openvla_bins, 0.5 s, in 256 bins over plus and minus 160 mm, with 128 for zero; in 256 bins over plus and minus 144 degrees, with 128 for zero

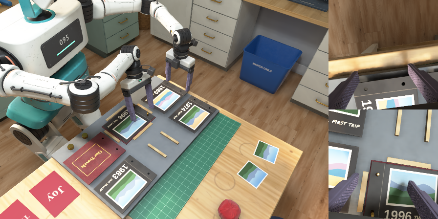R -93 9 1126, 14 85 50, -61 47 -64, 104. L 65 -123 1270, -4 69 73, 79 47 -40, 104. Base. Camera 880, 3 -68 -73

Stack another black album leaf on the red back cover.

129 115 114 128 128 128 209 128 115 114 128 128 128 207 128 128 128
